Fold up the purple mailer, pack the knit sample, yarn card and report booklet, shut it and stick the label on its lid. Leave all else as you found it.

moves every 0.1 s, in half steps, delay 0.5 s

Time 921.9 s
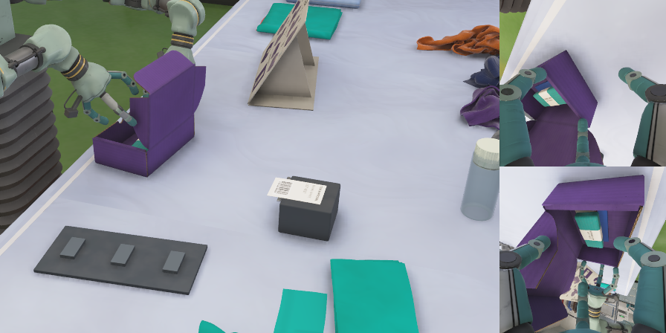C530 R427676611551579533449497586100t500441647i550529647m450529647e359630531 L452694664484591461535542584114t500565647i556467646m444468646e421644743

R471502438523558548500
R487520462523560548500 Lm493506501
R500534482521560550500
R512552506517560548500
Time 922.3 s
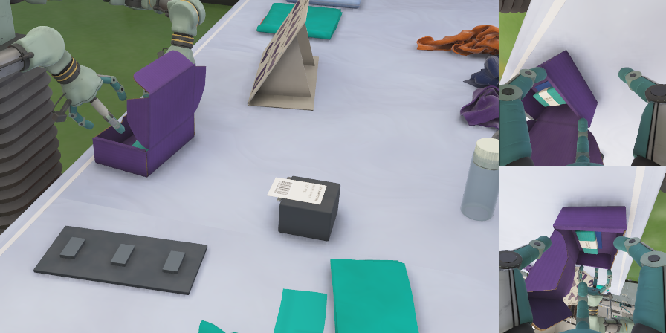C530 R421673597542584535453488587100t500441647i550529647m450529647e347627524 L452694664483591461535542584114t500565647i556467647m444468646e421644743

R524566528513560546500
R529570544509550538500
R531564551506538528500
R521544538504522516500 Lm493505501
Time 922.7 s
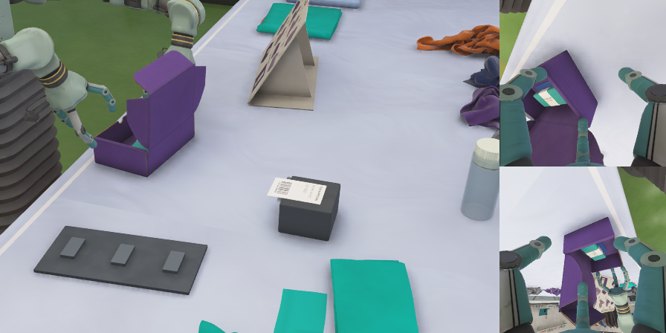C530 R415674587530589535492466594100t500441647i550529647m450529647e344627522 L451694664483591462535542584114t500565647i556468647m444468646e421644743

hold
hold
Li495515501
hold
